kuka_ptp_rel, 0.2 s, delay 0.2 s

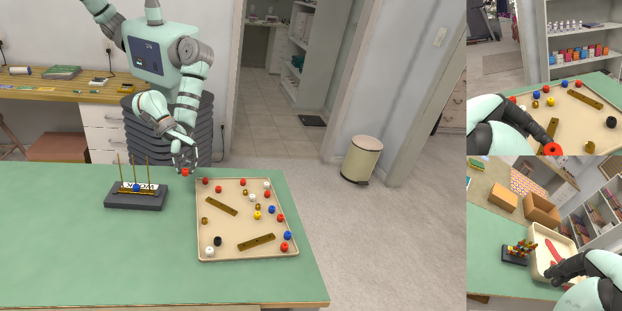R joints 151 47 -86 89 -107 111 -142, 406 4 474, 0 0 -100, 100 0 0, 81, tips 13 -10 103, 18 89 104, 3 90 105. L joints 33 12 28 111 0 -135 145, 443 527 108, 49 42 -76, 65 -76 1, 6, tips 13 -27 104, 13 -55 105, 6 -36 55. Torso joints 238. Base. Camera 882 936 536, -73 -44 -53, -56 82 9

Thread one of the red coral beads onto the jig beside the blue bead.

R: PTP_REL {A1 -0.07, A2 0.02, A3 0.02, A4 0.10, A5 -0.01, A6 -0.05, A7 0.09}
L: PTP_REL {A1 6.02, A2 -5.74, A3 -1.01, A4 -2.71, A5 -7.88, A6 -2.36, A7 2.45}
L: GRIP(0.0)
L: SET_middle({middle_x 0.0, middle_y -1.0, middle_z -0.8})
